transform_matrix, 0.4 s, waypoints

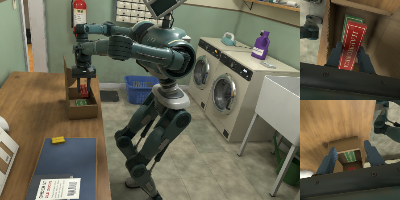R 408 -204 960, -1 33 -95, -100 -1 0, 60. L 438 27 923, 0 1 -100, 100 -2 0, 34. Base. Camera 585 1139 1463, -38 -81 -45, -92 36 14
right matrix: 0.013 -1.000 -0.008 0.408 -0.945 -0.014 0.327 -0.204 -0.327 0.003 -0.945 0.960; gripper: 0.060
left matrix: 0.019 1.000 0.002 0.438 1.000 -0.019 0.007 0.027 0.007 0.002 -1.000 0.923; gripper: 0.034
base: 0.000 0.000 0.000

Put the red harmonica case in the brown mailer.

right matrix: 0.012 -1.000 -0.008 0.408 -0.945 -0.014 0.328 -0.204 -0.328 0.003 -0.945 0.960
left matrix: 0.053 0.999 0.010 0.438 0.999 -0.053 0.001 -0.027 0.002 0.010 -1.000 0.873; gripper: 0.029
